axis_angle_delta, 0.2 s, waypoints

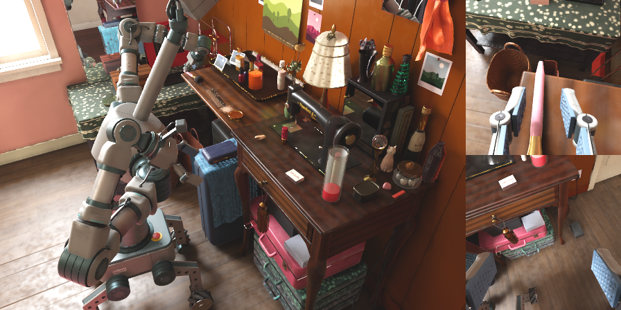R 239 -387 988, 75 -10 -66, -21 -97 -9, 96. L 468 576 819, -17 66 -73, 97 25 0, 38. Base. Camera 72 -1133 1619, 26 74 -62, 93 -35 -3

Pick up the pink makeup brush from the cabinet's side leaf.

right position: 0.0 0.0 0.0; rotation: 0.99 -0.16 -0.01 0.1
left position: -0.2 0.2 -0.2; rotation: -0.02 0.08 -1.00 0.8
base: 0.0 0.0 0.0
